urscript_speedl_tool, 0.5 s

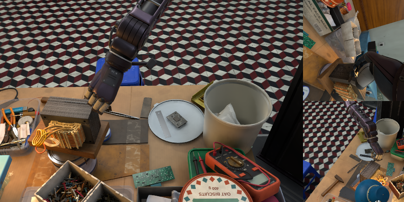R -142 515 489, -50 86 8, -15 0 -99, 0, tips 14 33 91, 16 44 92, 5 37 62, -9 34 55, -18 33 50. Camera 740, -1 71 70, 100 2 0

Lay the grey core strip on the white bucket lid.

speedl(in_tool([0.092, 0.001, -0.056, 0.00, 0.00, 0.00]), a=5)
rq_move(255)
set_thumb([0.008, 0.039, -0.032])
set_index([0.010, -0.034, -0.034])
set_middle([0.000, 0.000, -0.008])
set_ring([0.000, 0.000, -0.008])
set_little([0.001, 0.002, -0.006])
